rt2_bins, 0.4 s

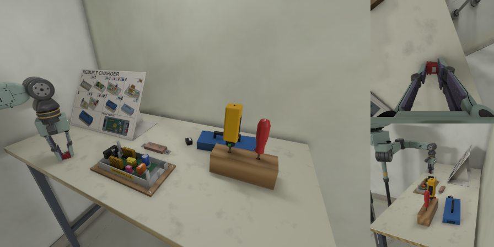R 525 319 823, 0 0 -100, -88 47 0, 24. Base. Camera 274 -333 1182, 80 42 -43, 46 -89 -3

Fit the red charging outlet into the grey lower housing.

0 130 121 146 128 128 128 255 128 128 128
